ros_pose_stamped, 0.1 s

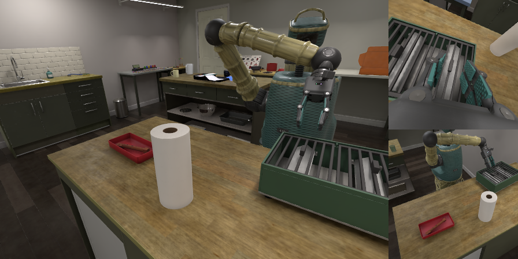R 601 184 219, 69 6 -72, 9 -100 0, 45. Camera 1271 288 453, -69 -60 -39, -64 76 -4
pose: {position: {x: 0.6009, y: 0.1836, z: 0.2191}, orientation: {x: -0.926, y: -0.043, z: -0.374, w: 0.018}}
gripper: {position: 0.0452}

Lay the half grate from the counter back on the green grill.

pose: {position: {x: 0.5741, y: 0.1810, z: 0.2472}, orientation: {x: -0.927, y: -0.042, z: -0.373, w: 0.016}}
